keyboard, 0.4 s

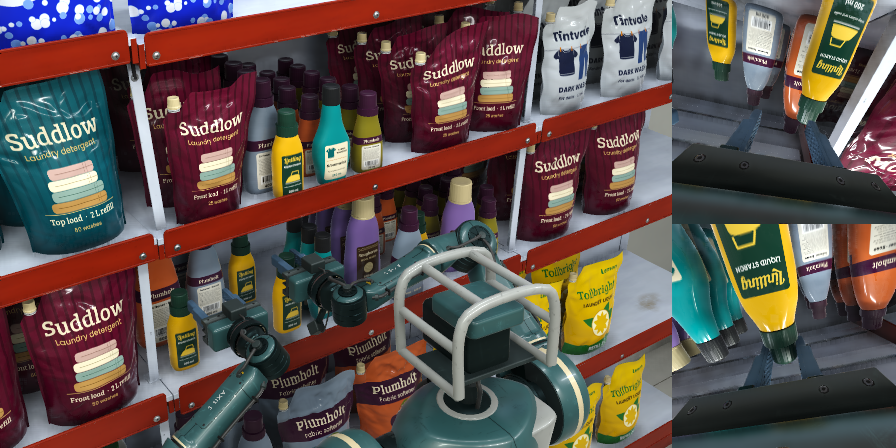R -95 891 1527, -58 0 81, -81 -1 -58, 31. L -231 921 1420, -57 0 82, -82 0 -57, 62. Base. Camera 2121, 0 47 88, 100 0 0

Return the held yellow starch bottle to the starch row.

R> a6 f1 s2 x31 L> a20 r1 s32
